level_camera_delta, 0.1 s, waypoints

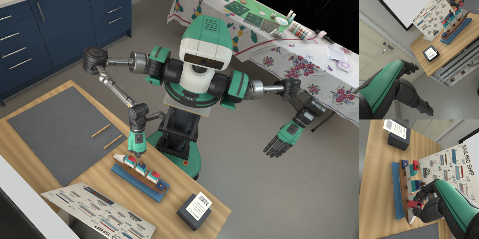R -33 922 466, -20 96 22, 28 27 -92, 12, tips 15 32 124, 24 59 125, 6 60 125, -10 43 56, -22 42 51. L 557 783 471, 0 100 0, 70 -1 72, 96, tips 15 12 123, 21 -106 124, 4 -106 125, -13 -107 122, -28 -104 102. Base. Camera 1146, 14 81 57, 98 -17 0

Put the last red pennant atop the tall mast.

R503495495496510496488t502514496i499493498m499494498r500499500l501499501 L500500500500500501500 B500500500
